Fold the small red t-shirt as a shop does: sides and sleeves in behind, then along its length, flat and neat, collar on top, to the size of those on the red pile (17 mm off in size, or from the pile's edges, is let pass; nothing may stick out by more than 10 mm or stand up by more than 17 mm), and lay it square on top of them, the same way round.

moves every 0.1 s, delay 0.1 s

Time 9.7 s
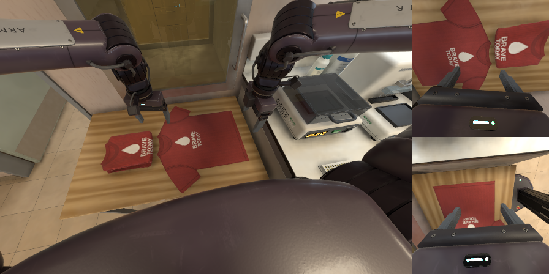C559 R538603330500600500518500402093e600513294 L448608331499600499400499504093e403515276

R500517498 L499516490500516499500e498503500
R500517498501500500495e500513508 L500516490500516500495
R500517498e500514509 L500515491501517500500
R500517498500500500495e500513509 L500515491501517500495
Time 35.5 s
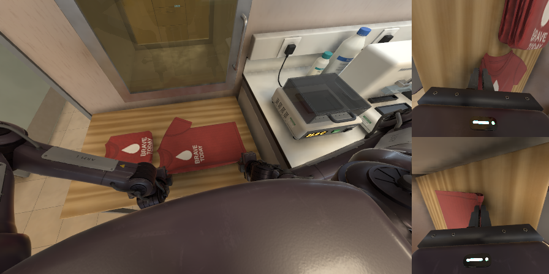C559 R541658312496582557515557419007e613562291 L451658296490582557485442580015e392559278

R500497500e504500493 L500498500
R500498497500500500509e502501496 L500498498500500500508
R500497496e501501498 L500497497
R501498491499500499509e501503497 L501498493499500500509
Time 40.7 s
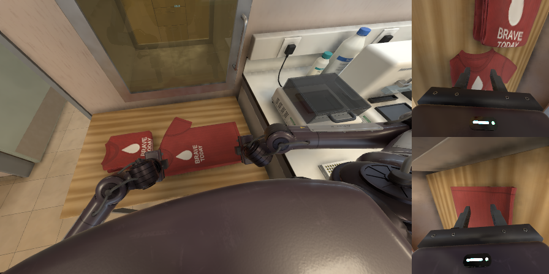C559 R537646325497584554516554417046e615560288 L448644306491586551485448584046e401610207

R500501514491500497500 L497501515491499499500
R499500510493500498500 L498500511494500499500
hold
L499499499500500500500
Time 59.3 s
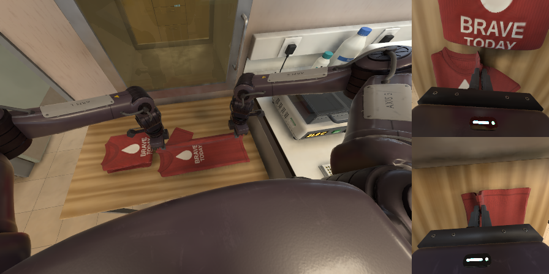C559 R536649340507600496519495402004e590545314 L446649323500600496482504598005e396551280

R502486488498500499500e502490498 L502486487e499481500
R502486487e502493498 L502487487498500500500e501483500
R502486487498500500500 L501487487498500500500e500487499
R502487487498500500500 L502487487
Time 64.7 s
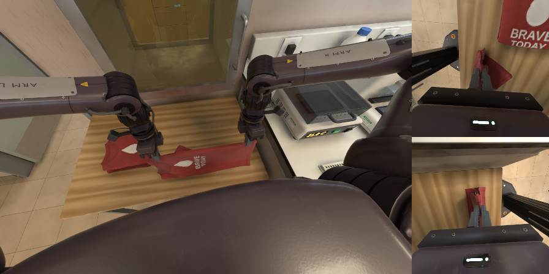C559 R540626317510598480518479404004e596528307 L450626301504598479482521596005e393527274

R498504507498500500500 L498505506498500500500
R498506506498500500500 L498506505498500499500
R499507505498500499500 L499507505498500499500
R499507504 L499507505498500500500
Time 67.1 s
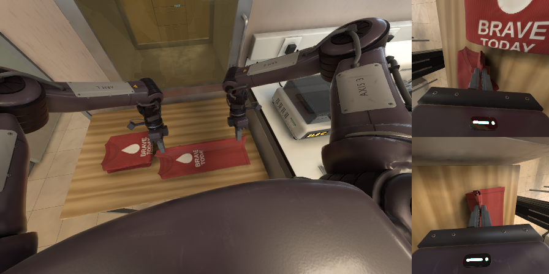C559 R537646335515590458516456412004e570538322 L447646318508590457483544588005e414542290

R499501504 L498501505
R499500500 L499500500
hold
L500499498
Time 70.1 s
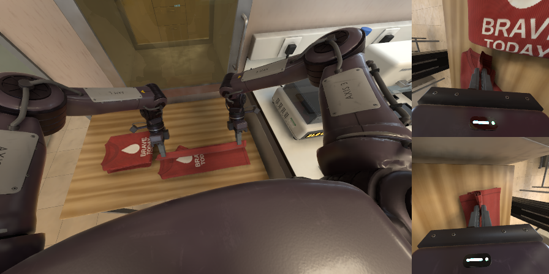C559 R538650330517585449515447417004e567542323 L448650313509585448484553583005e417546292

R500499499
hold
R500496498 L500497498500500499500
R501494497501500501500e500494499 L500494497
R501491496502500501500 L500491496502500500500
R500488495503500500500 L500488495503500501500
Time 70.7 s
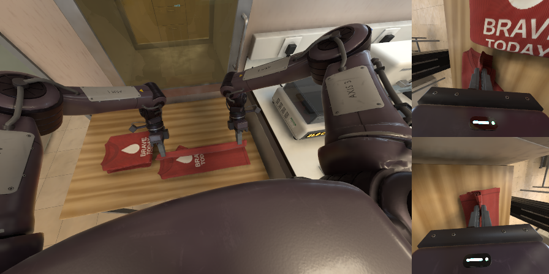C559 R538648329516585450516448416004e568541323 L448648313510585448485553584005e416545291

R500486494503500500500 L500486494503500500500
R501485494503500501500 L500486493503500500500e492487495
R501485494504500501500 L501486493503500501500
R501486493504500500500 L501486493504500501500
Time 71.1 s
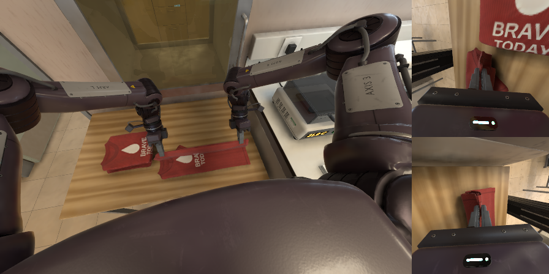C559 R538642328515588454516452414004e573536321 L448642311509588453484548586005e411540289

R501487491503500500500 L501487492504500500500
R501487491503500501500 L500487491504500500500
R502487491504500501500 L501487490503500501500
R502487490504500500500 L501488489503500501500
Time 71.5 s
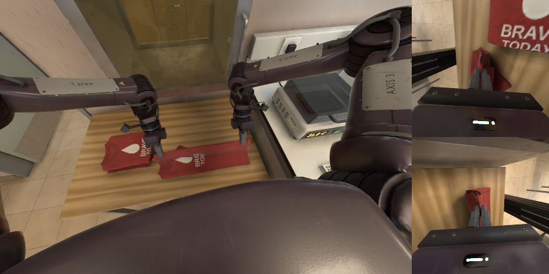C559 R539637325514590459517457411004e580533318 L449637308508590458484543589005e405535285

R502488489504500500500 L502488489504500501500
R501489489504500501500 L501488489504500501500
R501489488504500501500 L501489488504500500500
R502488488504500501500 L501489488504500500500
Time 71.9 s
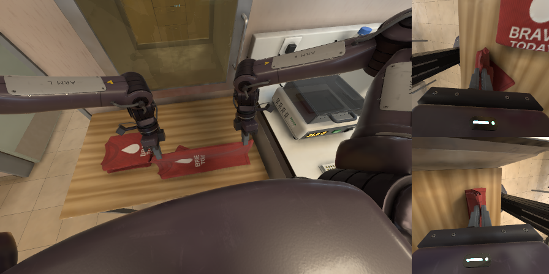C559 R540632320513593465517463409004e586530314 L450632304507593463483537591005e400532281

R502488488503500500500 L502489488503500501500
R502489488503500500500 L502489488503500501500
R502490488504500501500 L501489488504500501500
R502489488504500501500 L501489488504500500500
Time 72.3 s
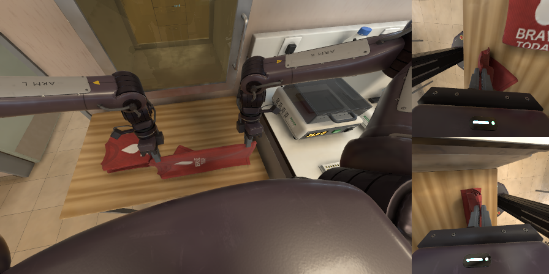C559 R540627316512595470517469407004e592529310 L450627299506595469483532593005e395529277

R502488487503500500500 L502488487503500500500
R502488487503500500500 L502488487503500501500
R502489488503500500500e508495492 L502490488503500501500
R502492487503500500500e507496493 L502493488503500500500
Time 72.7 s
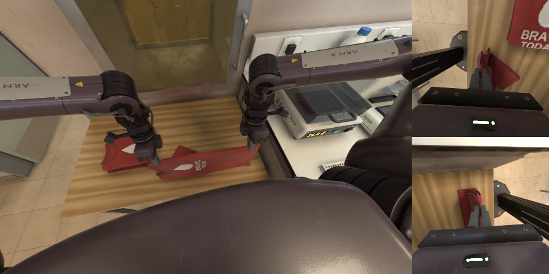C559 R541622311511596476518474405004e597528306 L452622294505596474482527595005e392527273

R502497487e505500496 L501497488
R501501488e502502499 L501501488
R501506490e501503501 L502506489
R501509490e502504501 L502509490
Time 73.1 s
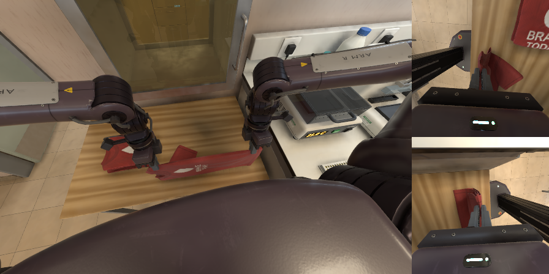C559 R542622306511597478517476405004e600528303 L452622289505597476482525595005e390526271

R501508492e502503501 L501508492
R501506495e500503502 L500506494
R500504498e498501503 L499505498
R499504501e496500504 L499505501
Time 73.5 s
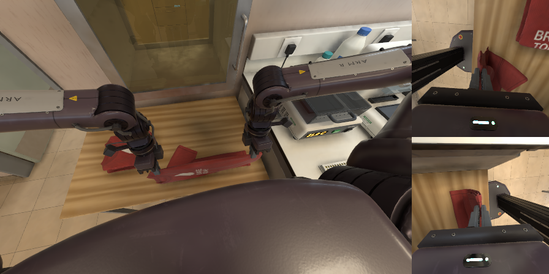C559 R543625303511597477517476405004e600529303 L453625287505597476482525595005e389528271

R499505505499500500500e495500505 L499505505499500500500
R499507508 L498506507
R498507509498500500500 L498507509498500500500
R498506509498500500500 L498507509498500500500
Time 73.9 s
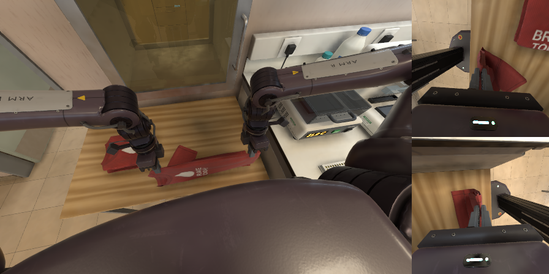C559 R542628306511596476517474405004e599530305 L452628289505596474482526595005e390530273

R498506510498500500500 L498507509498500500500
R497506510498500499500 L497506510498500499500
R497506509497500499500 L497506510498500499500
R498507508 L498507509498500499500
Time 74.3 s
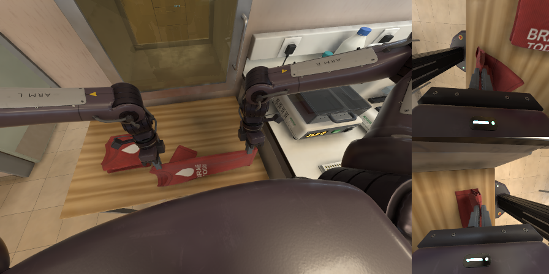C559 R541631311512595472517470406004e595530308 L451631294506595471483530594005e392532275

R498508508498500500500 L498508507497500500500e510502509
R499509507497500499500 L499509507497500500500
R499509507 L499510507498500500500
R498510506498500500500 L498510506498500499500
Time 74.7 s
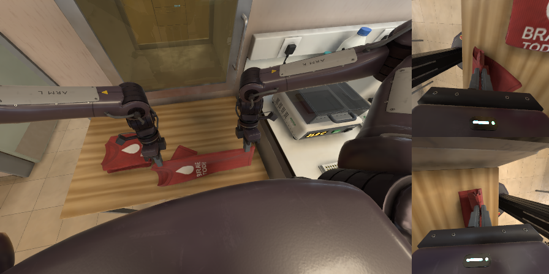C559 R541636315513594468517466407004e590532312 L451636298506594466483535592005e396534279

R498510506498500500500 L498510505498500499500
R499510506498500499500 L498511506498500500500
R499510506497500499500 L498511506498500500500
R498510506 L498510506498500500500
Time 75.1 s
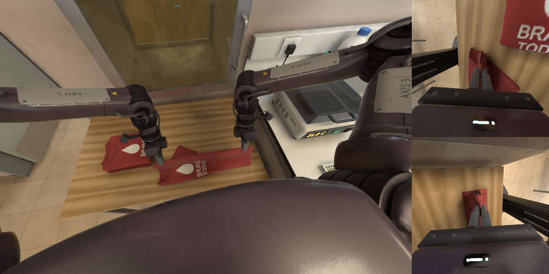C559 R540641318514592464517462409004e585535316 L450641301507592463483538591005e399537282

R498509507498500500500 L498509507498500499500
R498508507498500500500 L498508507497500499500
R498508508497500500500 L498508508
R498507509497500499500 L498507509498500500500
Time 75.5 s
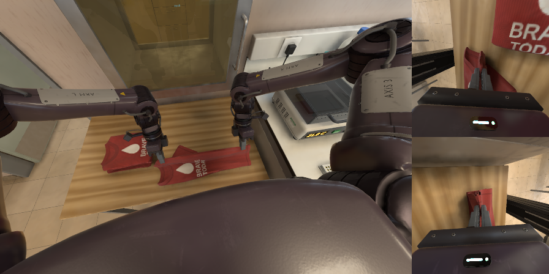C559 R539644321514591461517459410004e582536317 L450644304508591459483542589005e402539284

R498506509498500499500e481503508 L498507509497500500500
R498506508498500500500 L498506508497500499500
R498504506 L498504506
R499502504499500499500 L499503504499500500500
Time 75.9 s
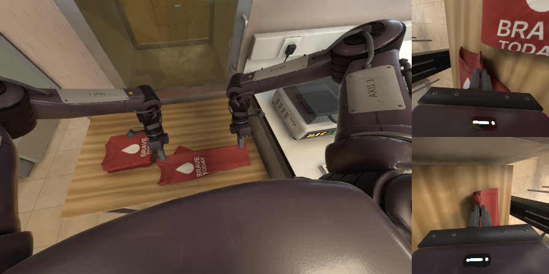C559 R539648325514589457516455412004e576538320 L449648309509589456484545588005e407542287

hold
hold
L499499499
hold
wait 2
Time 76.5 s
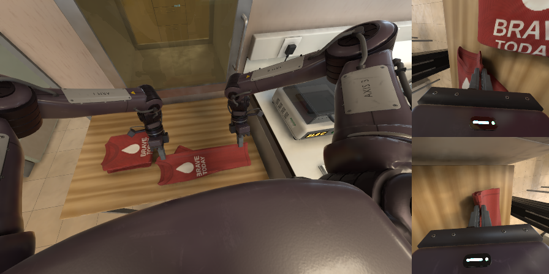C559 R538648326515589457516455412004e575539321 L449648310509589455484546587005e409543288

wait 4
R500500500 L499500500
R500502501 L499501501
R499503502499500500500 L499503503
R499503504 L499503504
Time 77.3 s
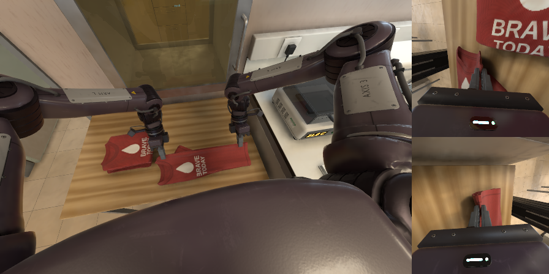C559 R539649327515589457516455412004e574539321 L449649310509589455484546587005e409543289

R499502505 L499503505
R498503505 L499503505
R498503505499500500500 L498503505499500500500
R499503505 L498503505
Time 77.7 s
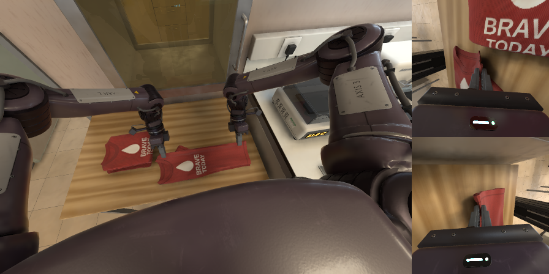C559 R538650330515588456516454413004e572540322 L448650313509589455484546587005e411544290

R499503506 L498503505
R498503506 L498503505
R498502505 L499503506
R499502506499500500500 L499503506499501500500
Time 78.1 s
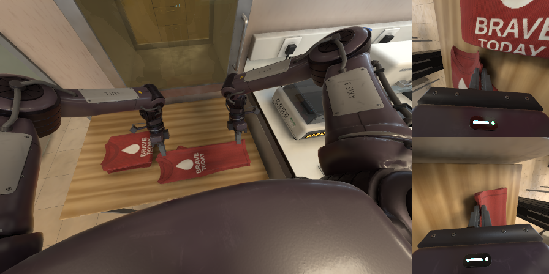C559 R537652333515588455516453413004e569542323 L447652316509588454484547587005e414546291

R499502506 L498502505
R498502506 L498502505
R499502505 L498502505
R499503505500500499500 L498503505
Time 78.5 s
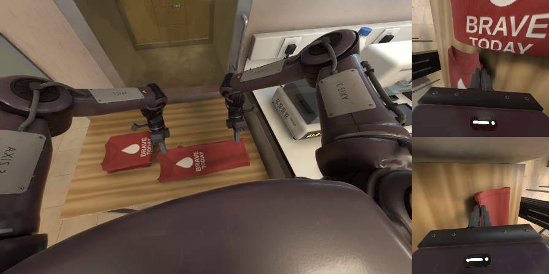C559 R537653336515588454516452414004e565544324 L447653319508588453484548586005e420548293

R498503505 L498503505
R498502506 L499503506
R498502506 L499502506
R499503505 L498502505
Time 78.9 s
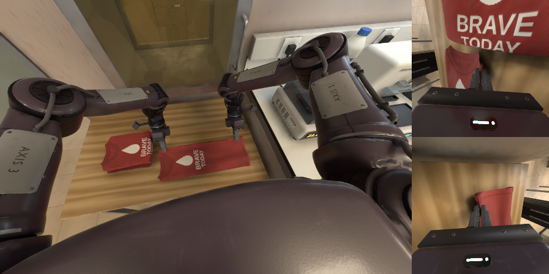C559 R536655339516587454516452414004e562545325 L447655322508588453484548586005e423550294

R499503505 L498503505
R498502506 L498503504499500500500
R498502505 L498503504
R499502505 L499503504
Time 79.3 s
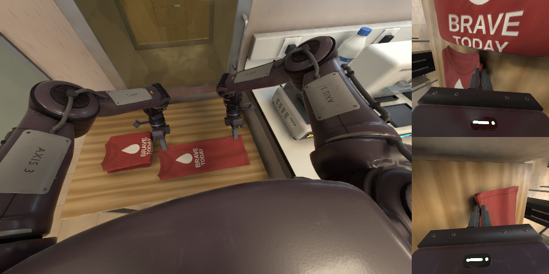C559 R536656342515587454516452414004e559547325 L446656325508587452484549586005e427552295

R499502503 L499501503
R499501501 L499500501
L500500499
R500499499 L499500498
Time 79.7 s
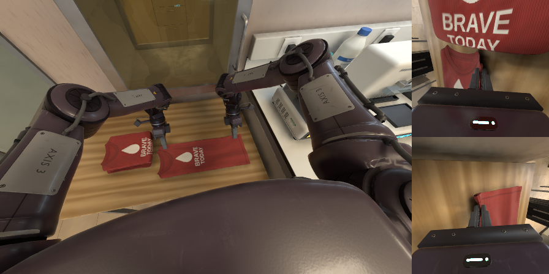C559 R535657343515587454516452414004e556548325 L446657327508587452484549586005e431554295

hold
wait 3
L499499497
L499499496
hold
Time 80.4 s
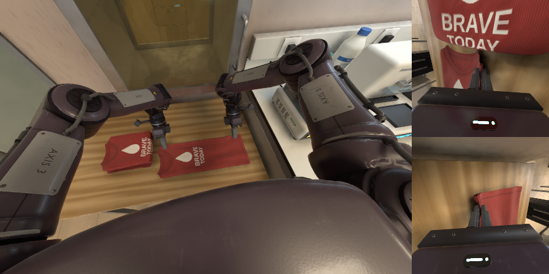C559 R535657343515587454516452414004e556548325 L445657327508587452484549586005e430554295

hold
hold
R499499500 L500500499501499499500
R499500501 L499500500502499499500
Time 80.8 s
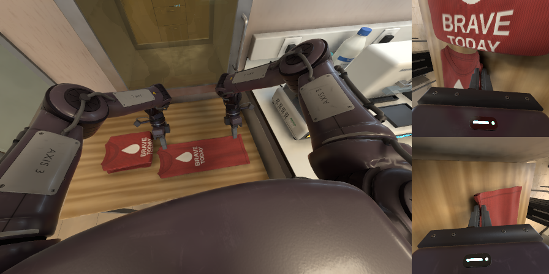C559 R535657344515587454516452414004e556548325 L445657327508587452484548586005e430554295

R499500501501499500500 L499501500502500500500
R499500501502499501500 L499500501
R499500502 L499500501502500500500
R500500502502500500500 L499500500
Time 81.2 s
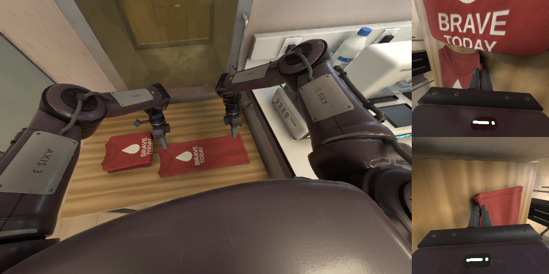C559 R535658345515588455517453413004e556548325 L445658328509589455484546587005e428554295

hold
hold
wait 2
L500499499
hold
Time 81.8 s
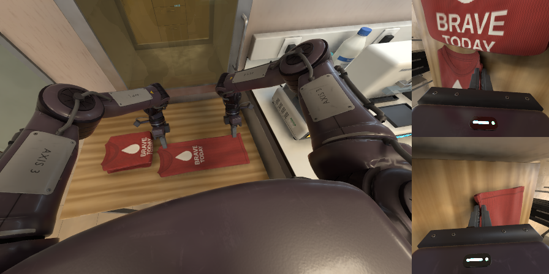C559 R535658345515589457517454413004e556548325 L445658329509589455484545588005e428554295

hold
hold
R500498498500501500511 L499499497500500501511
L499499496
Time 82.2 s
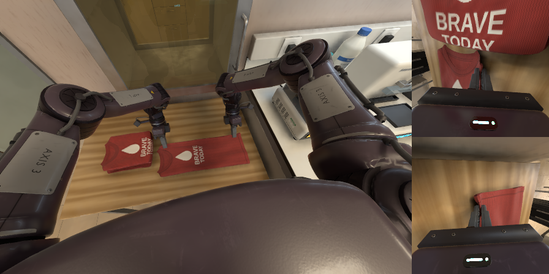C559 R535658345515589456516454413004e557548325 L445658329509589455484545588005e429554295

R500498498
R500498498500500500520 L499498497500499500514
R500497498501500500500 L500497497501499500500
R500497497501500500509 L500497497501500500509
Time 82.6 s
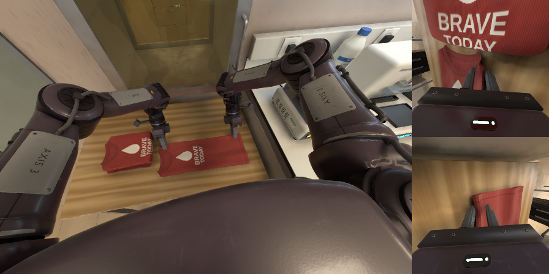C559 R535657345515589456516454413024e557548325 L445658328509589456483545588024e428554295

R500496499502500500500 L499496498502501501500
R499496501502500500507 L499496501503500501508
R499496503503500500500 L499496503503500500500
R498496505504500500506 L498497503503500500505
